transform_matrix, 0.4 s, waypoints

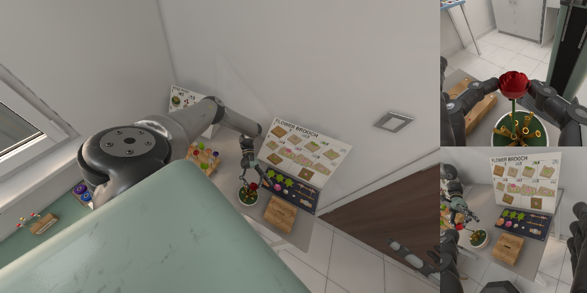R 475 -237 442, 55 71 -44, 68 -69 -24, 126, tips 0 -75 145, 23 74 147, 0 74 147, -23 74 147. L 406 168 201, -56 -77 -32, -77 62 -15, 29, tips 0 24 145, 23 -80 145, 0 -23 146, -23 -85 142. Base. Head 49 52. Camera 104 56 866, 40 47 -79, 76 -65 0
right matrix: 0.478 0.683 0.553 0.475 0.167 -0.689 0.706 -0.237 0.863 -0.245 -0.443 0.442; gripper: 0.126; thumb: 0.000 -0.075 0.145; index: 0.023 0.074 0.147; middle: 0.000 0.074 0.147; ring: -0.023 0.074 0.147
left matrix: -0.317 -0.767 -0.557 0.406 -0.161 0.623 -0.766 0.168 0.935 -0.153 -0.321 0.201; gripper: 0.029; thumb: 0.000 0.024 0.145; index: 0.023 -0.080 0.145; middle: 0.000 -0.023 0.146; ring: -0.023 -0.085 0.142
base: 0.000 0.000 0.000
head: 0.857 0.908

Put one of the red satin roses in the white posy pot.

right matrix: 0.477 0.683 0.553 0.475 0.166 -0.688 0.706 -0.237 0.863 -0.244 -0.442 0.442
left matrix: -0.171 -0.809 -0.562 0.410 -0.180 0.586 -0.790 0.144 0.969 -0.034 -0.246 0.197; gripper: 0.015; thumb: 0.000 0.014 0.141; middle: 0.000 -0.007 0.141
head: 0.855 0.906
